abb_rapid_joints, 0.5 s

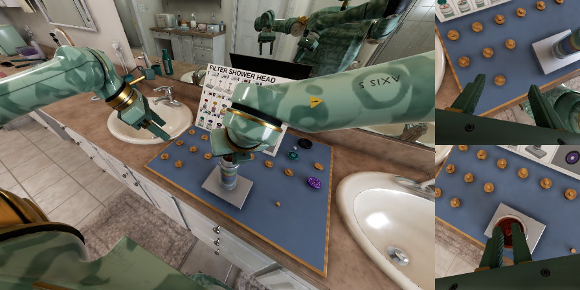R joints 125 1 -103 110 -119 74 60, 412 112 199, 39 27 -88, 55 -83 0, 14. L joints -13 87 36 130 124 -88 -156, 409 333 207, 35 -32 -88, -66 -75 1, 64. Torso joints 295. Base. Camera 157 34 493, 64 29 -71, 42 -91 0
T_ROB_R: MoveAbsJ [125.2,1.1,-102.7,109.6,-118.5,74.1,59.6], vmax, fine, tool0;
T_ROB_R: g_MoveTo 13.5;
T_ROB_L: MoveAbsJ [-12.9,87.2,35.5,130.0,123.7,-87.8,-155.9], vmax, fine, tool0;
T_ROB_L: g_MoveTo 63.9;
Set_torso [295.0];
Set_base [0.0,0.0,0.0];

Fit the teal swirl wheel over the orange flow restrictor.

T_ROB_R: MoveAbsJ [126.9,1.7,-100.9,108.9,-115.9,75.4,57.1], vmax, fine, tool0;
